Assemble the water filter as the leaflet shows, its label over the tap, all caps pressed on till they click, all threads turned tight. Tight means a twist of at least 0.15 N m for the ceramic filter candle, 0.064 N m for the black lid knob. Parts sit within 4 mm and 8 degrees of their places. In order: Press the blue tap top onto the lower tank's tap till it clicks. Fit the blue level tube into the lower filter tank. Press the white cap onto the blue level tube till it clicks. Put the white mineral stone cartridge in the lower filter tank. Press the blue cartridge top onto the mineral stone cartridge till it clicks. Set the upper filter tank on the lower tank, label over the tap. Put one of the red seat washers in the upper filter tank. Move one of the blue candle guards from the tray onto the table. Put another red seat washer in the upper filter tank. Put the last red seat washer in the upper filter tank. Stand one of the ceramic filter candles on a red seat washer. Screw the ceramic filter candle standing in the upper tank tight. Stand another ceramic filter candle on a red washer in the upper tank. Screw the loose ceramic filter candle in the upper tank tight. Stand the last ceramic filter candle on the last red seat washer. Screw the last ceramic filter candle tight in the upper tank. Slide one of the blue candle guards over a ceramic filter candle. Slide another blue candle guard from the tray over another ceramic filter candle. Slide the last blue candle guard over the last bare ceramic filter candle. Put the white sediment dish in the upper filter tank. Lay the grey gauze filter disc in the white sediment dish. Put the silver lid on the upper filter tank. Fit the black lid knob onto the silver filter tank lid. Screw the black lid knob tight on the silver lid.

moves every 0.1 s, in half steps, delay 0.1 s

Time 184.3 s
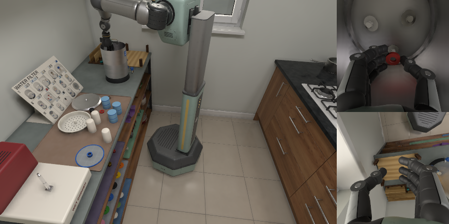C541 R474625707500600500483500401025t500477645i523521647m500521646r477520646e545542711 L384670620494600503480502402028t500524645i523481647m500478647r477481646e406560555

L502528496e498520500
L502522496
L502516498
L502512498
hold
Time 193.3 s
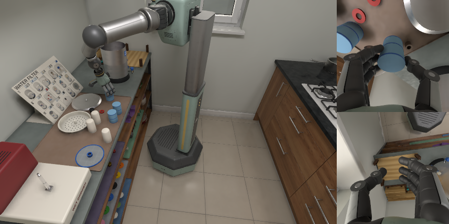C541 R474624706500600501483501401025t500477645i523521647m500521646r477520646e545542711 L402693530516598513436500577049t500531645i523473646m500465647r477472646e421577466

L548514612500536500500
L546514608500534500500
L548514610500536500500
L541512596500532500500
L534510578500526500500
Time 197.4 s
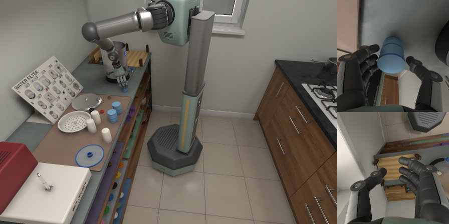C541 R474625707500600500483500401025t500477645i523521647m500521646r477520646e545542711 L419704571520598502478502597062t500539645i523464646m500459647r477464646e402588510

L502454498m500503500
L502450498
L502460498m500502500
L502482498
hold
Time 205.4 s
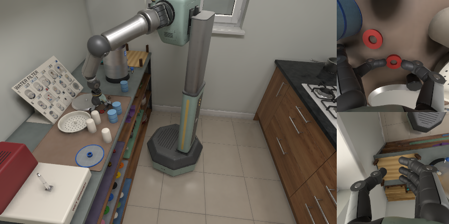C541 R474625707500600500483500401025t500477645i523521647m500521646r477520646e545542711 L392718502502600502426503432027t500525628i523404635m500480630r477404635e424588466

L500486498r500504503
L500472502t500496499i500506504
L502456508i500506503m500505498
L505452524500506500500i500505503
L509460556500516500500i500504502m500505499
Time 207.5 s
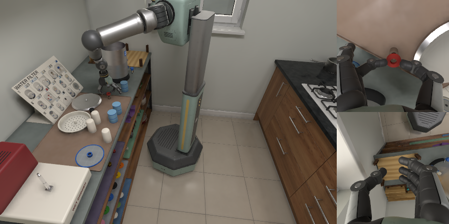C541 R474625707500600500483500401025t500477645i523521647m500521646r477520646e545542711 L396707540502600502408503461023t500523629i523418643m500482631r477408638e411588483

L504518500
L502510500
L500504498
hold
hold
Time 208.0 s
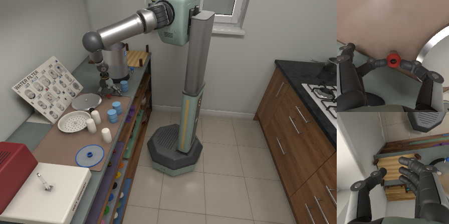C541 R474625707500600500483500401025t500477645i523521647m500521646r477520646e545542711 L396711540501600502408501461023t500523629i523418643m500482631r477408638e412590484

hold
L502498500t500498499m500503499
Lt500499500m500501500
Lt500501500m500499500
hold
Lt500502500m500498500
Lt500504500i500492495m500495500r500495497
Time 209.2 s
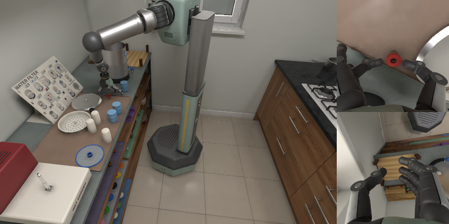C541 R474625707500600500483500401025t500477645i523521647m500521646r477520646e545542711 L396711540501600502408501461039t500529629i523405635m500473630r477406636e412590484

Li500497497r500496497
Li500498498
Li500498498
L502492498r500496497
L502480498r500496496
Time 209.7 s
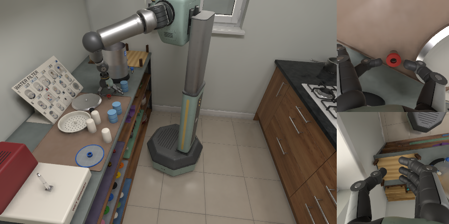C541 R474625707500600500483500401025t500477645i523521647m500521646r477520646e545542711 L396711540501600502408501461041t500530629i523403634m500472631r477402634e412590484

L502470500i500497498r500496496
L502466500
L502476498i500496497
L502488498i500495496
hold
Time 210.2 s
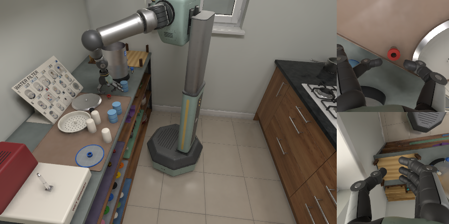C541 R474625707500600500483500401025t500477645i523521647m500521646r477520646e545542711 L396704540501600502408501461041t500530629i523401633m500472631r477398629e412587481

hold
hold
Lt500502502i500501501m500498502r500501501
Lt500510510i500508506m500488510r500508506
Lt500525517i500518513m500472516r500518513
Lt500537515i500521514m500466514r500524515
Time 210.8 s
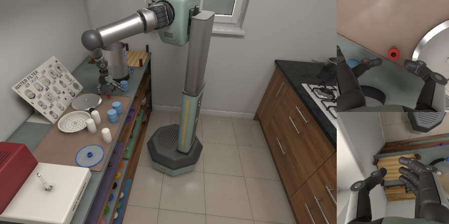C541 R474625707500600500483500401025t500477645i523521647m500521646r477520646e545542711 L396704540501600502408501461047t500533632i523399631m500469634r477399631e412587481

Lt500535507i500521511m500471507r500521512
Lr500514507
Lt500512498i500508503m500489499
hold
hold
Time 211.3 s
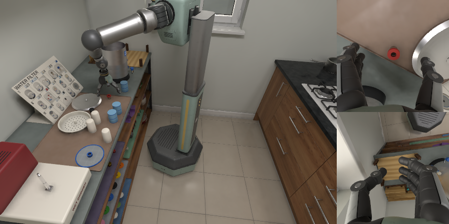C541 R474625707500600500483500401025t500477645i523521647m500521646r477520646e545542711 L396704540501600502408501461126t500573646i523425646m500430648r477425646e412587481

Lt500497499i500505500m500504499r500504500
Lt500493500i500508500m500509500r500507500
Lt500490500i500510500m500511500r500510500
Lt500489500i500510500m500510500r500510500
Lt500491500i500510500m500510500r500511500
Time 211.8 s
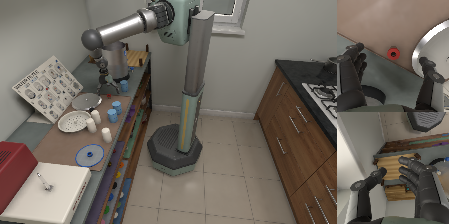C541 R474625707500600500483500401025t500477645i523521647m500521646r477520646e545542711 L396704540501600502408501461114t500567645i523435647m500436647r477435647e412587481

Lt500493500i500511500m500511500r500511500
Lt500494500i500511500m500511500r500511500
Lt500494500i500512500m500511500r500511500
Lt500493499i500512500m500511500r500511500
Lt500492499i500512500m500511500r500511500
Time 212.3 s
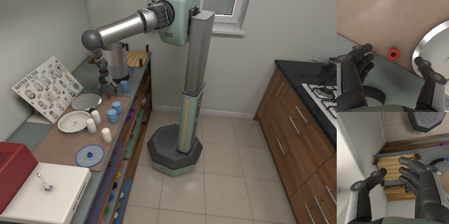C541 R474625707500600500483500401025t500477645i523521647m500521646r477520646e545542711 L396704540501600502408501461088t500557646i523451647m500452647r477451647e412587481

Lt500492499i500512500m500512500r500511500
Lt500491500i500512500m500512500r500512500
Lt500490500i500512500m500512500r500512500
Lt500489500i500505500m500505500r500506500
Lt500490500i500505500m500505500r500505500
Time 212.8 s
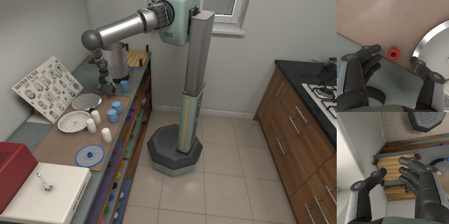C541 R474625707500600500483500401025t500477645i523521647m500521646r477520646e545542711 L396704540501600502408501461060t500545645i523469647m500468647r477467647e412587481

Lt500490500r500504500
Lt500489500
Lt500496499i500503499m500504499r500503499
Lt500486497i500508498m500508498r500509498
Lt500498500i500501500m500500499r500500499
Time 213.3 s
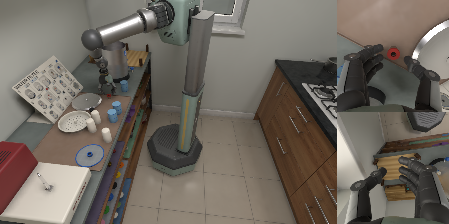C541 R474625707500600500483500401025t500477645i523521647m500521646r477520646e545542711 L396704540501600502408501461043t500533645i523473646m500473647r477472647e412587481

Lt500498500i500500501m500499500r500501500
Lt500501501i500496501m500496501r500496501
hold
L502496500
hold
L502496498
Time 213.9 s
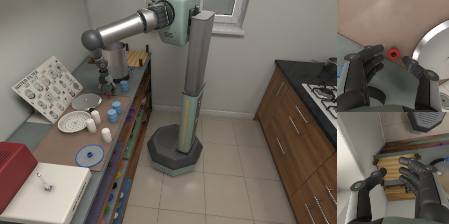C541 R474625707500600500483500401025t500477645i523521647m500521646r477520646e545542711 L396704540501600502408501461040t500530645i523472647m500472647r477472647e412587481

L502496498502500502500
hold
L502496498
hold
L500496500
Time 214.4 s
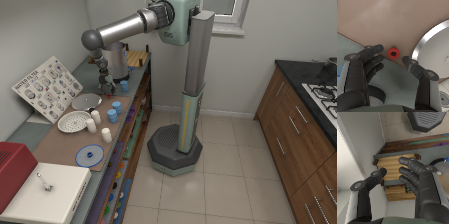C541 R474625707500600500483500401025t500477645i523521647m500521646r477520646e545542711 L396703540500600503408501461040t500529645i523472647m500472647r477472647e413587480

hold
hold
L502496498502500502500
hold
hold
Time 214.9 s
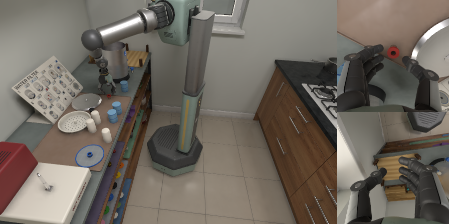C541 R474625707500600500483500401025t500477645i523521647m500521646r477520646e545542711 L396703540499600503408501461040t500529645i523472647m500472647r477472647e413586480

L502498500
L500496500
hold
L502496500
L502496500502500502500
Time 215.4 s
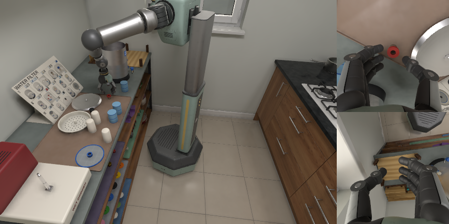C541 R474625707500600500483500401025t500477645i523521647m500521646r477520646e545542711 L396702540499600504408501461040t500529645i523472647m500472647r477472647e413586479

hold
L502498498
L502496498
hold
hold
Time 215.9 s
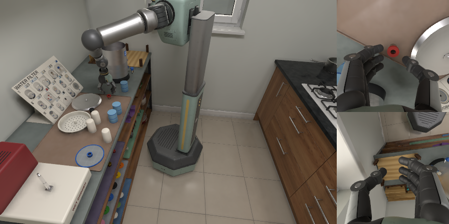C541 R474625707500600500483500401025t500477645i523521647m500521646r477520646e545542711 L396702540498600504408500461040t500529645i523472647m500472647r477472647e413586479

hold
hold
L502498498
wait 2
L502498500
hold
L502508500
L500526500e495510512
L502534500e493512516
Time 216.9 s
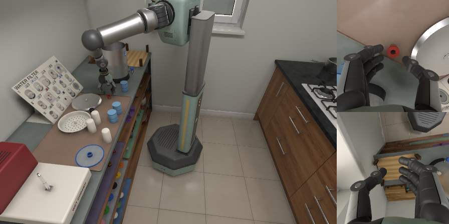C541 R474625707500600500483500401025t500477645i523521647m500521646r477520646e545542711 L396703540498600504408500461040t500529645i523472647m500472647r477472647e413586479

L502530500e495512514
L500522498e498512508
L502514498e498508506
L502506500e498504504
Le498500502
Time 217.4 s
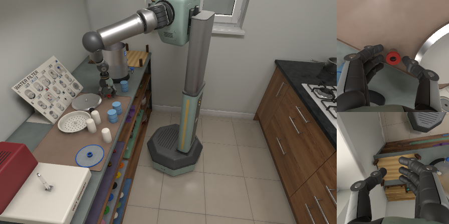C541 R474625707500600500483500401025t500477645i523521647m500521646r477520646e545542711 L396710540499600504408500461040t500529645i523472647m500472647r477472647e412589482

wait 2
Lt500497500i500503500m500503500r500504500
Lt500496500i500505500m500505500r500505500
Lt500496500r500505500
Lt500496500i500505500m500505500r500505500
Lt500496500i500504500
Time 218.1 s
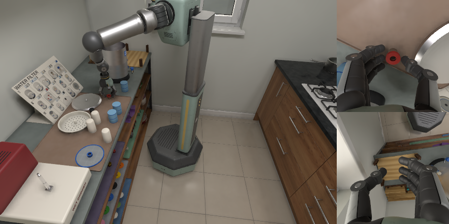C541 R474625707500600500483500401025t500477645i523521647m500521646r477520646e545542711 L396710541498600505408500461033t500527645i523476647m500476647r477476647e412589482

Lt500497499i500502499
Lt500487496i500507498m500507498r500507498
Lt500479492i500511496m500512496r500511496
Li500510497
Lt500486495i500506499m500515496r500506498
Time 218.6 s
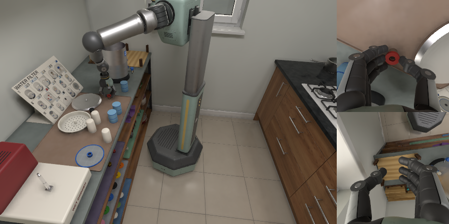C541 R474625707500600500483500401025t500477645i523521647m500521646r477520646e545542711 L396710541498600504408500461025t500520643i523484645m500477647r477484645e412589482

Lt500493499i500501501m500514497r500501501
Lt500499500i500497502m500513497r500497502
Lt500501501i500496502m500511497r500496502
L502492498t500502501i500495502m500509498r500495502
L502480498t500502501i500495501r500496501
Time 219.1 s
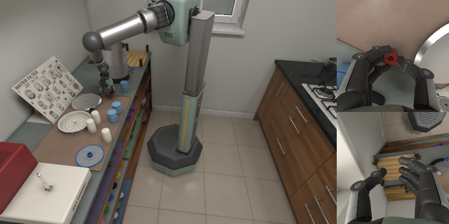C541 R474625707500600500483500401025t500477645i523521647m500521646r477520646e545542711 L396710541498600505408500461025t500518644i523487645m500476648r477487645e412589482

L502454498m500506499r500496501
L502424498t500501500
L502398500m500504499
L504384500500500500500i500499501e509448474
L500370500m500503499r500499500e511446473
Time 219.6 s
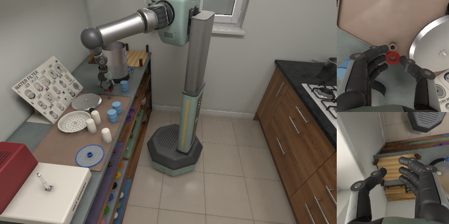C541 R474625707500600500483500401025t500477645i523521647m500521646r477520646e545542711 L396694540498600505408500461027t500523645i523482646m500479647r477483646e414582476

L502366498e511448477
L502372500i500499500e509454484
L500372506e504442496
L503386518500506500500e495430512
L506404534498512500500e484424533
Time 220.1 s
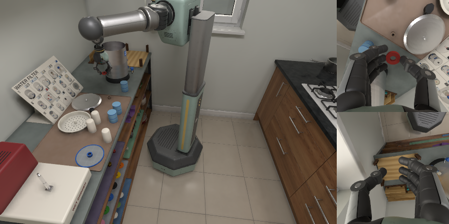C541 R474625707500600500483500401025t500477645i523521647m500521646r477520646e545543711 L396659541498600505408500461027t500524645i523481647m500479647r477482646e418568470

L505422556498520498500e473420555
L506444576498528498500e468422576
L505462596500534498500e463436596
L508482612500540500500e460458610
L510494624500544500500e460474622
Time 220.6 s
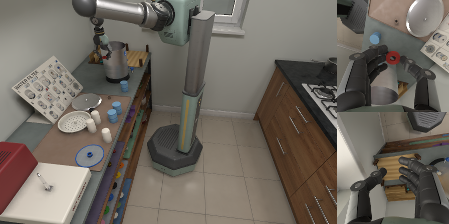C541 R474625707500600501483501401025t500477645i523521647m500521646r477520646e545542711 L397640558499600505402500482027t500524645i523480647m500479647r477482646e411548485

L510498628500546500500e468482628
L510500628502548500500e479488631
L510498626502546500500
L510498628502546500500
L510500626500546500500
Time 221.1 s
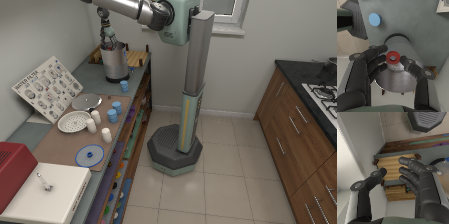C541 R474625707500600500483500401025t500477645i523521647m500521646r477520646e545542711 L399640594502600504403500526027t500524645i523480647m500479647r477482646e404542520

L508506620500544500500
L508514614502540500500e528506621
L507536590502532502500e523528597
L505562558502524502500e512552572
L503584528502514500500
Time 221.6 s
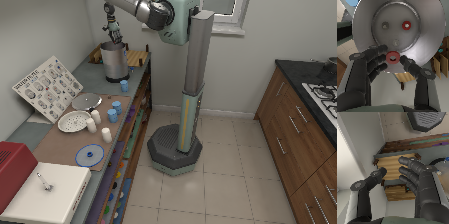C541 R474625707500600500483500401025t500477645i523521647m500521646r477520646e545542711 L402644626503600503421501561027t500524645i523480647m500479647r477482646e409545554

L498598506
L498584496
L502558494
L502528496
L504510496
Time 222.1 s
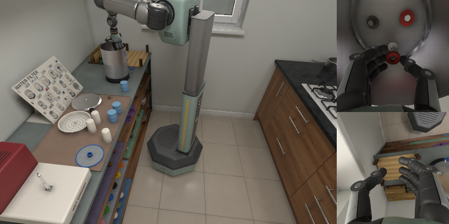C541 R474625707500600500483500401025t500477645i523521647m500521646r477520646e545542711 L402666630504600503425501566027t500524645i523480647m500479647r477482646e409560561

hold
hold
hold
hold
hold
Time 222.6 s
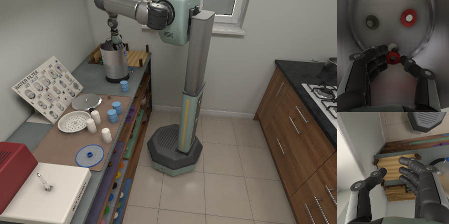C541 R474625707500600500483500401025t500477645i523521647m500521646r477520646e545542711 L402668630503600503425500566027t500524645i523480647m500479647r477482646e409561561

L500498496
L500496494
hold
hold
hold
L502510498500500502500
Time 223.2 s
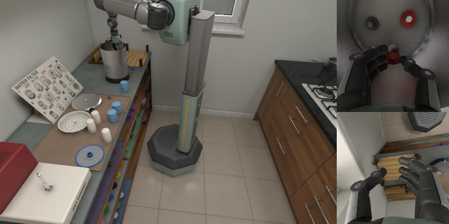C541 R474625707500600500483500401025t500477645i523521647m500521646r477520646e545542711 L402668630503600503425500566027t500524645i523480647m500479647r477482646e409561561

L502520498
L502526498500500502500
L502530498500500502500
L502528498
L502522496
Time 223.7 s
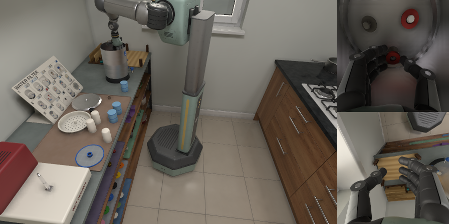C541 R474625707500600500483500401025t500477645i523521647m500521646r477520646e545542711 L402673630502600503425499566027t500524645i523480647m500479647r477482646e409564562

L502516496
L502508496
L502502498
Lt500498499
hold
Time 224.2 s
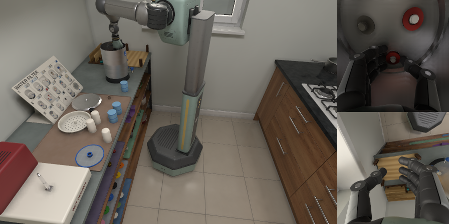C541 R474625707500600500483500401025t500477645i523521647m500521646r477520646e545542711 L402677630502600503425499566027t500524645i523480646m500479647r477482646e409567563

Lt500497499
Lt500498500i500501500
Lt500499500i500501500m500501500
Lt500501500i500499500m500499500
Lr500499500
